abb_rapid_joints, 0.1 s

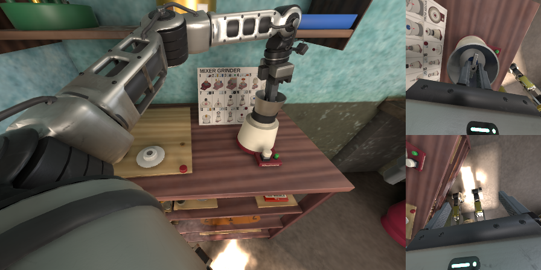R joints 119 42 -94 110 -64 97 -111, 377 -145 257, 0 0 -100, 0 -100 0, 110. L joints 110 27 -104 62 -70 84 -10, 586 171 217, 13 -12 -98, -69 -73 0, 15. Torso joints 375. Head 42 42. Camera 103 56 435, 56 50 -66, 66 -75 0
T_ROB_R: MoveAbsJ [119.3,41.5,-94.4,109.5,-64.2,96.8,-111.2], vmax, fine, tool0;
T_ROB_R: g_MoveTo 110.0;
T_ROB_L: MoveAbsJ [109.8,26.8,-104.4,61.9,-70.4,83.9,-10.0], vmax, fine, tool0;
T_ROB_L: g_MoveTo 15.4;
Set_torso [374.7];
Set_head [41.5,41.5];

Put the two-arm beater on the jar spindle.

T_ROB_L: MoveAbsJ [109.4,26.9,-104.4,62.3,-70.6,83.4,-9.8], vmax, fine, tool0;
T_ROB_L: g_MoveTo 0.0;
Set_head [41.4,41.6];
